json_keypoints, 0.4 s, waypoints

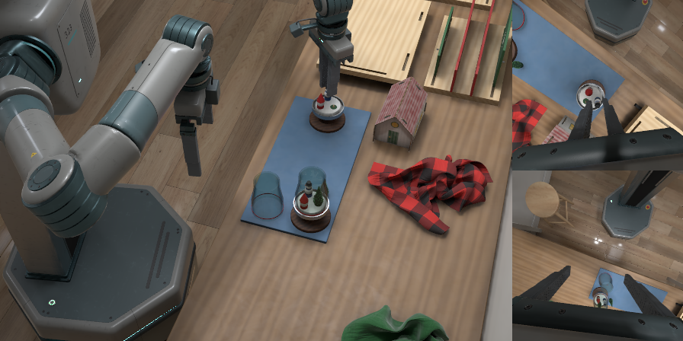R 445 -274 281, 0 0 -100, 0 100 0, 128. L 678 99 105, 0 0 -100, -53 85 0, 25. Camera 704 -1226 1333, -10 64 -76, 99 12 -3
{"right": {"points": [445.5, -274.5, 400.9, 445.2, -348.4, 280.8, 445.2, -200.4, 281.0]}, "left": {"points": [677.9, 99.3, 224.6, 666.2, 118.3, 104.6, 690.1, 80.1, 104.7]}}

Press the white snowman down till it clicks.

{"right": {"points": [445.6, -274.6, 400.7, 445.2, -348.4, 280.6, 445.3, -200.4, 280.8]}, "left": {"points": [678.2, 99.2, 198.3, 667.5, 116.3, 78.3, 688.9, 82.0, 78.4]}}
